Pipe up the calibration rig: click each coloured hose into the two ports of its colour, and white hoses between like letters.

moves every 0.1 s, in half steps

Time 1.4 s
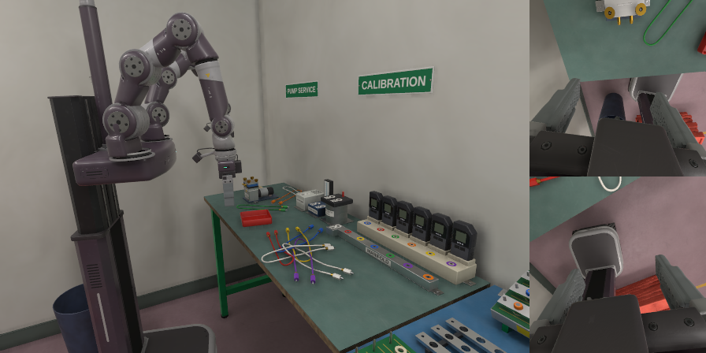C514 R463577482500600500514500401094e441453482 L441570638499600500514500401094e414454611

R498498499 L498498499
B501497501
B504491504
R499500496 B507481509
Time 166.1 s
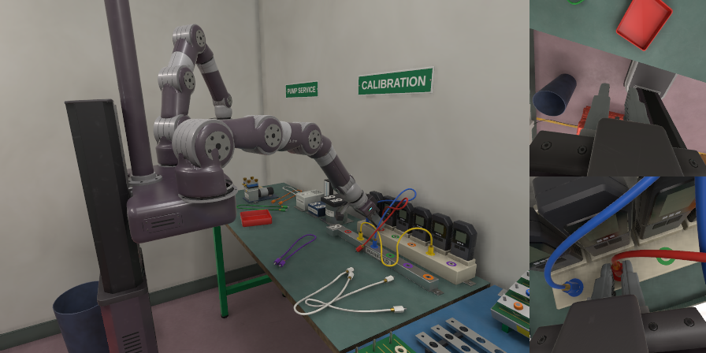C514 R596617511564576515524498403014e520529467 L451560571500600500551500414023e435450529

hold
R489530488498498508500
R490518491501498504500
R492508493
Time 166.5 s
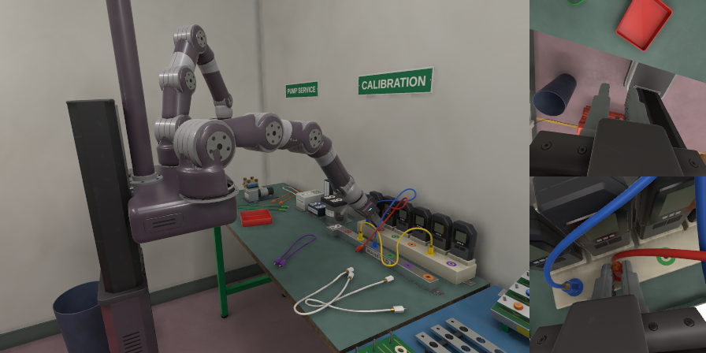C514 R596617511564575516525499403013e520528467 L452560571500600500551500414023e435450529

R494502494501500503500
R493500496
hold
hold
hold
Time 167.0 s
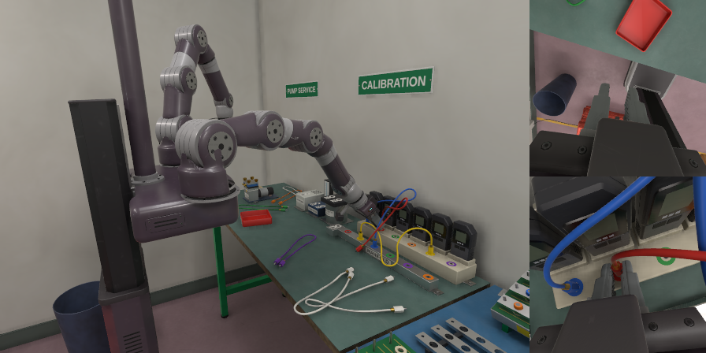C514 R596617511564575516525499403013e520527467 L452560571500600500551500414023e435450529

R493496496499500502510
R495494496500500500508
R503484497502500494500
R509478499504500489500
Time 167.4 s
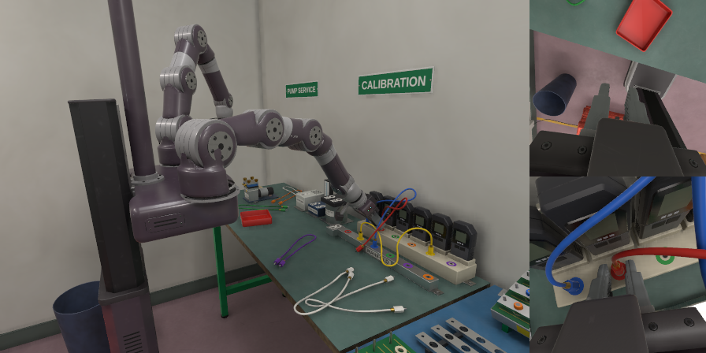C514 R596616510565574516525499403021e520526467 L452560571500600500551500414023e434450529

R513476500505500485500
R513476500505500485500
R506484500
hold
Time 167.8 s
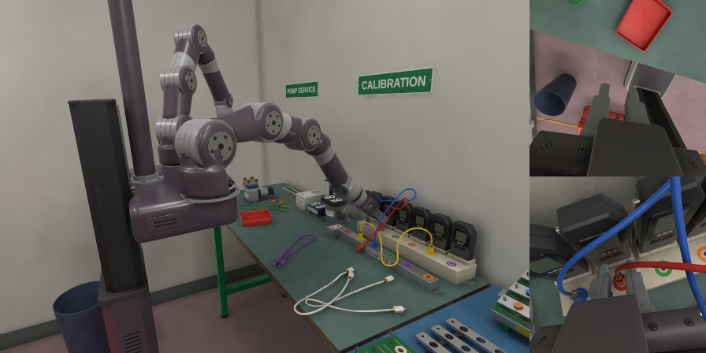C514 R598612511572567518525500403021e519525466 L452560571500600500551500414023e435450529

hold
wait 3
R499498496
hold
hold
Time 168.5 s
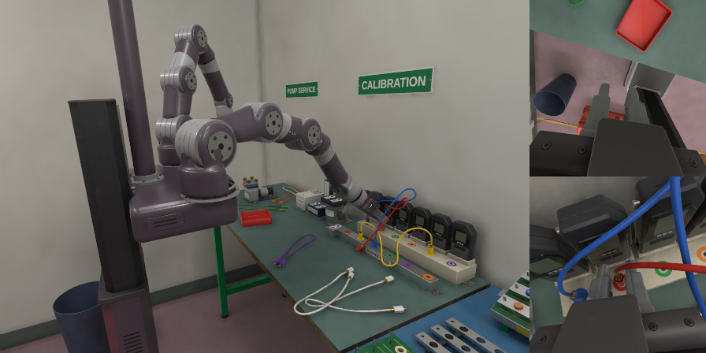C514 R598612511572567518525500403021e519525466 L452560571500600500551500414023e435450529

hold
R499498497501500498479
hold
hold
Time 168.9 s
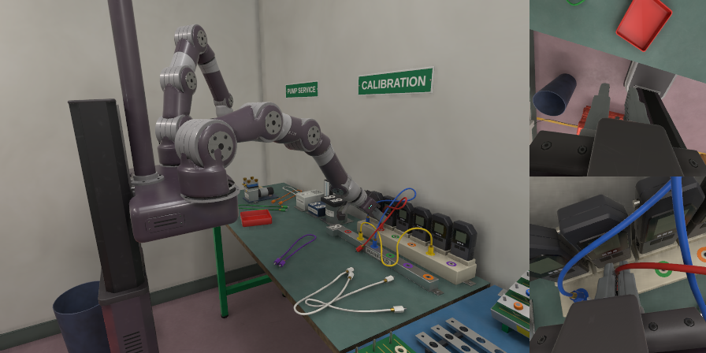C514 R598612511572567518525500403007e519526466 L452560571500600500551500414023e435450529

hold
R497500495502500494500
R494500494505500485500
R492504493506500483500
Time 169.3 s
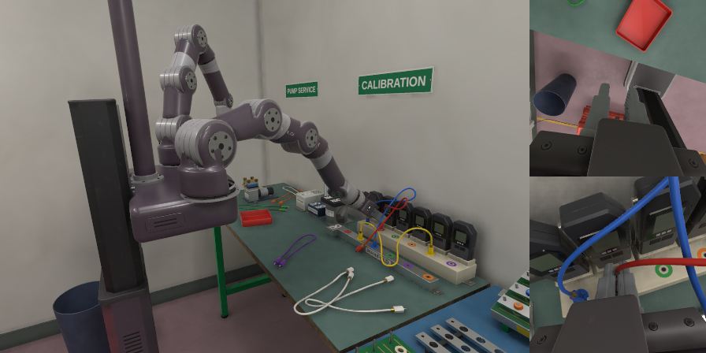C514 R598611511577560520525500403007e517527466 L452560571500600500551500414023e435450529

R492510493
R494518492497500503500
R494524492
R492532491498498508500
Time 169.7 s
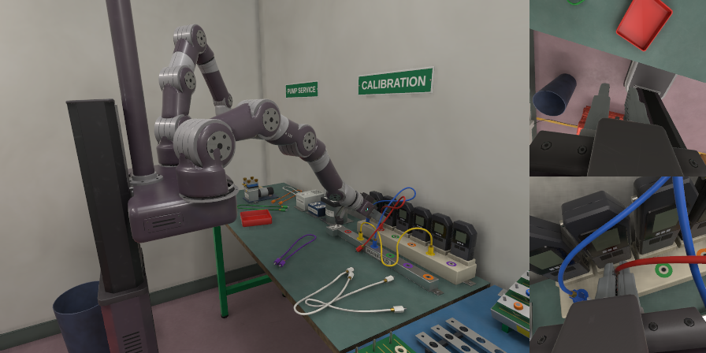C514 R597611511579558520525500403007e516529465 L452560571500600500551500414023e435450529

R493542489497498510500
R494548487
R494546487497500510500
R494548487
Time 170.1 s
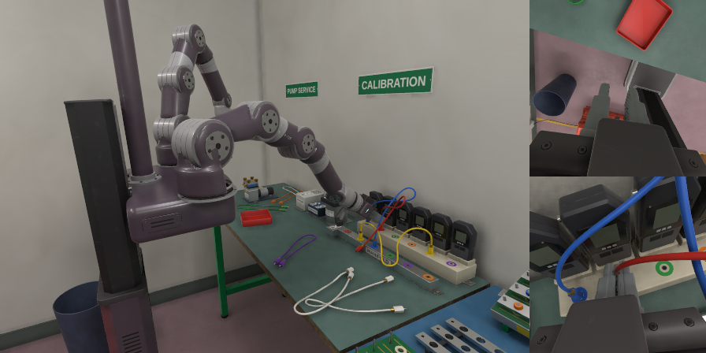C514 R597613511578559521525500403007e516531465 L451560571500600500551500414023e435450529

hold
R495540490
R497528491498500508500
R498516493499500504500
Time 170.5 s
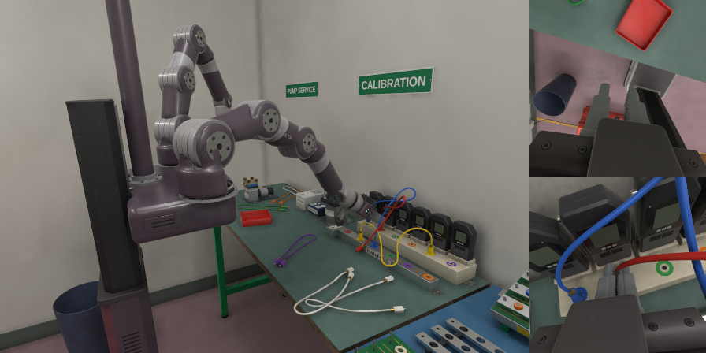C514 R597613511578559521525500403007e516531465 L452560571500600500551500414023e435450529

R499504496499500502500
R499500496500500500500
R499498496
hold
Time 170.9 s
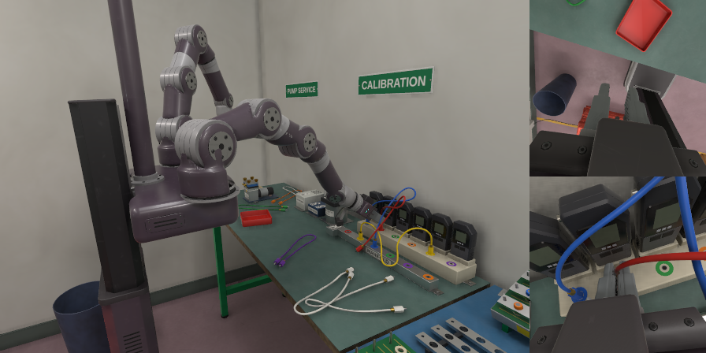C514 R597613511578559521526500403007e515530465 L452560571500600500551500414023e435450529

hold
hold
R499498496500500500516
hold
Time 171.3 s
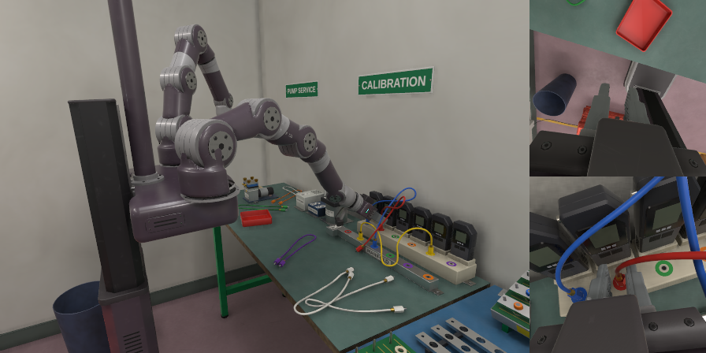C514 R597613511578559521526500403023e516530465 L452560571500600500551500414023e435450529

hold
hold
R489488496
R470470490e490452505 Le501502503
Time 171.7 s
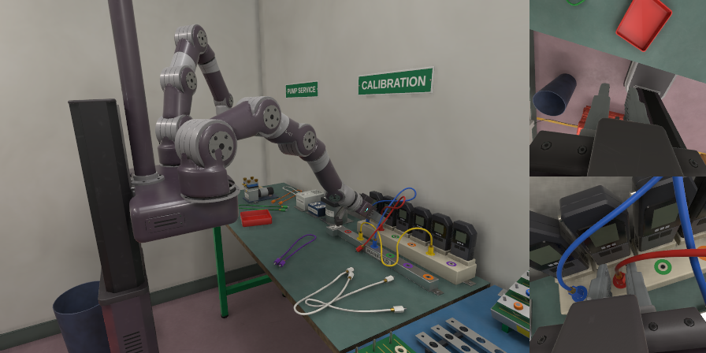C514 R595611510578559521526500403023e515529465 L452560571500600499551500414023e435450529

R452444486499498508500
R439424482501494523500
R436422471500488538500
R441432449503484547500
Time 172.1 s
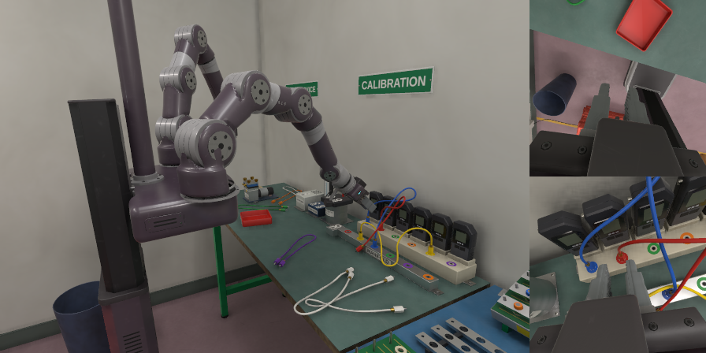C514 R583596506564572526531506405023e512505462 L452560571500600499551500414023e435450529

R449456431508482551500
R456488416512482552500
R458522415514482553500
R460548422519480550500
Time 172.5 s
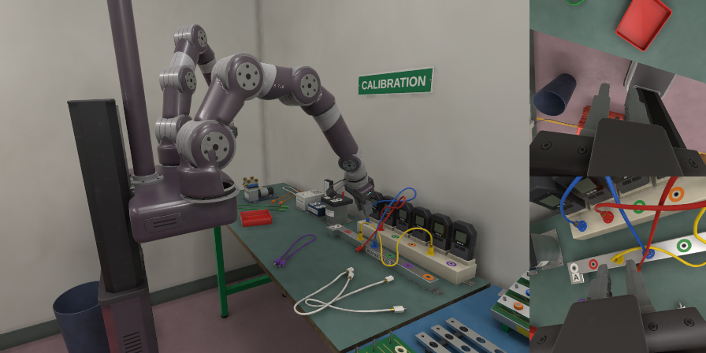C514 R574596489529587540537528412023e515494445 L452560571500600499551500414023e435450529

R464570436524482548500
R469584452526484542500
R478584470524488531500
R487570489513494517500
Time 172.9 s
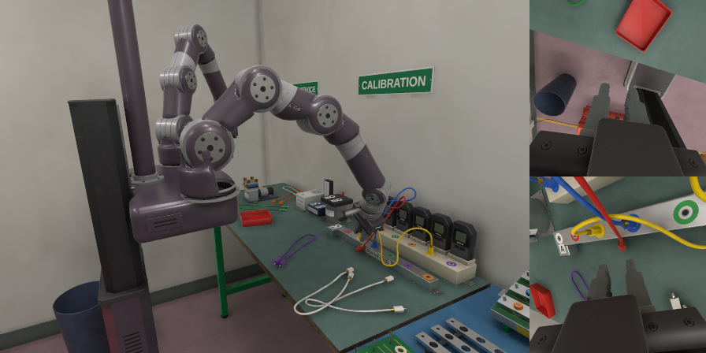C514 R568614480501583556535553423023e525511434 L453560571500600500551500414023e435450529

R494542500506498506500
R496516501
hold
hold
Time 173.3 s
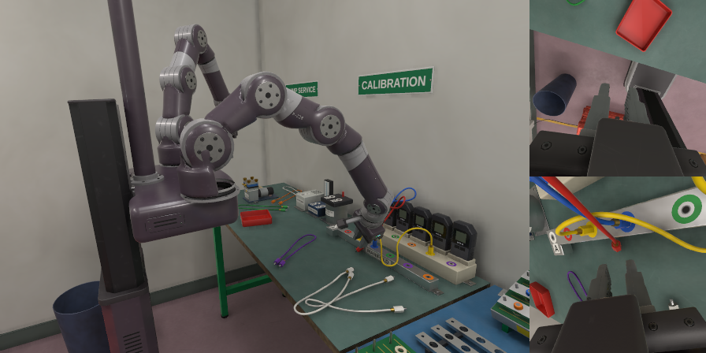C514 R568617481499582558535554424023e527517434 L452560571500600500551500414023e435450529

hold
hold
hold
R499498502
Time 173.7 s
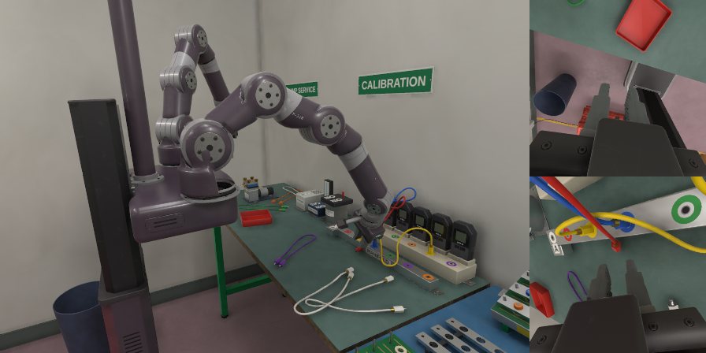C514 R568617481499582558535554424023e527517434 L452560571500600500551500414023e435450529

hold
hold
hold
R503512509501502498500
R506526521501502496500
